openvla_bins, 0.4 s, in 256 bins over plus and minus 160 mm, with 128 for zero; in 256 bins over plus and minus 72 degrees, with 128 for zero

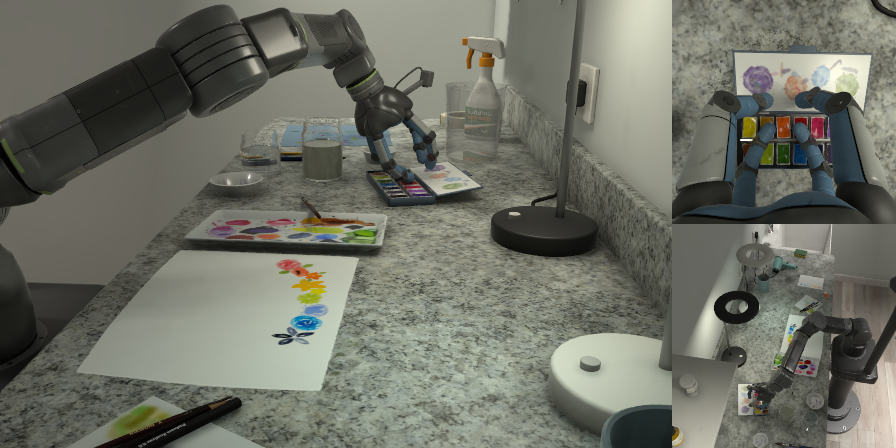R 136 -100 1174, 54 77 34, -46 61 -65, 40, tips 0 -28 147, 28 0 147, -1 28 146, -28 1 146. Camera 322, -1 -95 -32

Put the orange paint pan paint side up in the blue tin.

128 124 127 128 128 128 69 128 128 128 128 128 128 128 128 128 128 127 128
